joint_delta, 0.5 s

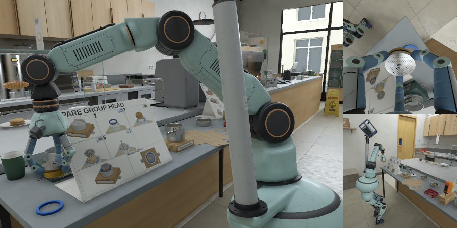R joints -62 36 70 -9 70 36, 274 524 148, -1 -1 -100, 87 49 -1, 52, tips 0 -34 146, 30 17 147, -30 17 146. Torso joints 244. Base. Camera -402 690 400, 75 -64 -19, -65 -76 -3

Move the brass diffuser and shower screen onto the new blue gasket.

R544573451501465455485t500514495i483489493m517490494 B500500500
